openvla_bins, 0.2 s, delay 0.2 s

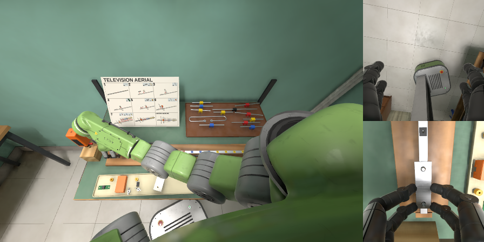R -334 154 731, 5 57 82, 2 82 -57, 20, tips 19 -18 146, 18 18 145, -18 18 145, -18 -18 145. L -484 608 329, 0 57 82, -15 -81 57, 126, tips 18 74 147, 18 -74 147, -18 -74 147, -18 74 147. Base. Head -25 55. Camera 753, 0 -57 -82

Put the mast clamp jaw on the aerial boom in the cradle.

128 128 128 128 128 128 11 128 122 130 128 136 132 128 137 132 128 120 132 128 128 128 128 128 128 255 128 128 128 128 128 128 128 128 128 128 128 128 128 128 128 128 128
